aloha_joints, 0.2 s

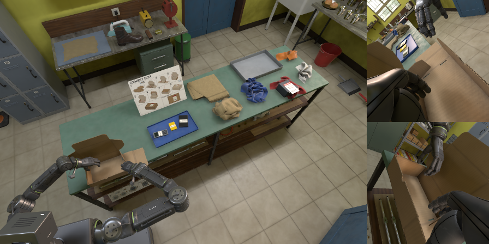R joints 102 86 -122 128 84 -30 -7, 412 -248 933, 8 11 -99, 68 72 13, 81, tips 13 -11 103, 17 89 104, 4 90 106, -11 91 102, -24 88 86. L joints 59 23 -64 94 72 -67 -17, 504 -26 922, 0 0 -100, -24 97 0, 52, tips 13 -7 104, 18 -72 105, 4 -72 105, -10 -72 102, -23 -73 92. Torso joints 727. Base. Camera -70 -502 2177, 51 -12 -85, -25 -97 -1
[1.031, 0.409, -1.115, 1.633, 1.262, -1.177, -0.295, 0.65, 0.013, -0.007, 0.104, 0.018, -0.072, 0.105, 0.004, -0.072, 0.105, -0.010, -0.072, 0.102, -0.023, -0.073, 0.092, 1.780, 1.506, -2.123, 2.239, 1.463, -0.519, -0.121, 1.00, 0.013, -0.011, 0.103, 0.017, 0.089, 0.104, 0.004, 0.090, 0.106, -0.011, 0.091, 0.102, -0.024, 0.088, 0.086, 0.727, 0.000, 0.000, 0.000]

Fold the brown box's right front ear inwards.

[1.040, 0.347, -1.128, 1.584, 1.201, -1.158, -0.228, 0.73, 0.013, -0.002, 0.104, 0.018, -0.076, 0.105, 0.004, -0.077, 0.105, -0.010, -0.077, 0.102, -0.023, -0.078, 0.090, 1.769, 1.572, -2.093, 2.060, 1.977, -0.593, -0.779, 1.00, 0.012, -0.011, 0.104, 0.017, 0.088, 0.105, 0.004, 0.090, 0.106, -0.011, 0.091, 0.102, -0.024, 0.088, 0.086, 0.727, 0.000, 0.000, 0.000]
